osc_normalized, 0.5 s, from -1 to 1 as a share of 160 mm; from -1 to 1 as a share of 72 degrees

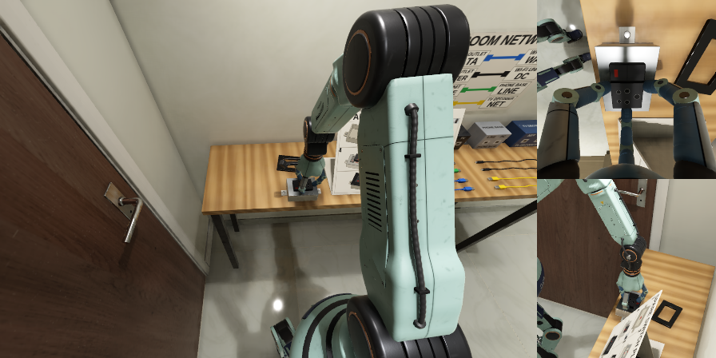R 427 -136 56, 0 0 -100, 64 -77 0, 47, tips 0 -33 146, 30 17 146, -24 14 146. Base. Camera 40 180 712, 56 -24 -79, -40 -92 0

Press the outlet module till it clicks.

[-0.007, 0.003, 0.043, 0.000, 0.000, 0.000, 0.06, 0.000, -0.053, 0.001, 0.037, 0.027, 0.003, -0.072, 0.045, 0.003, 0.000, 0.000, 0.000]
